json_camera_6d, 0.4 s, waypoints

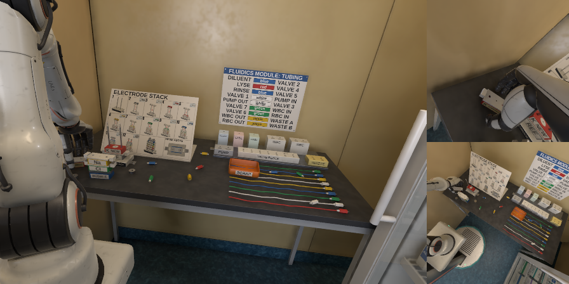R -558 65 908, -11 89 44, -38 -44 81, 73, tips 22 19 177, 30 113 178, 6 114 178, -18 115 173, -39 118 155. Base. Camera 500, 9 -92 -39
{"arm": {"position": [-0.558, 0.065, 0.908], "rotation": [-0.917, 0.079, -0.390, -0.383, -0.443, 0.811], "gripper": 0.073, "thumb": [0.022, 0.019, 0.177], "index": [0.030, 0.113, 0.178], "middle": [0.006, 0.114, 0.178], "ring": [-0.018, 0.115, 0.173], "little": [-0.039, 0.118, 0.155]}, "base": [0.000, 0.000, 0.000]}

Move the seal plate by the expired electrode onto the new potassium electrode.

{"arm": {"position": [-0.558, 0.065, 0.908], "rotation": [-0.918, 0.079, -0.390, -0.382, -0.443, 0.811], "gripper": 0.040, "thumb": [0.025, 0.046, 0.177], "index": [0.031, 0.104, 0.180], "middle": [0.005, 0.104, 0.180], "ring": [-0.018, 0.115, 0.173], "little": [-0.039, 0.119, 0.155]}, "base": [0.000, 0.000, 0.000]}
